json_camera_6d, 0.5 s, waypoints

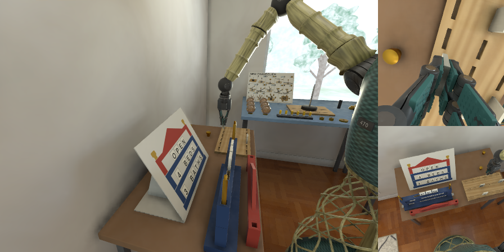R 222 -29 1146, 3 92 39, 96 8 -27, 7. Camera 515, -2 -92 -39
{"arm": {"position": [0.222, -0.029, 1.146], "rotation": [0.281, -0.382, 0.880, 0.959, 0.081, -0.271], "gripper": 0.007}}

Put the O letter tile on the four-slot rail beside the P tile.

{"arm": {"position": [0.173, -0.029, 0.958], "rotation": [0.280, -0.386, 0.879, 0.959, 0.081, -0.270], "gripper": 0.000}}
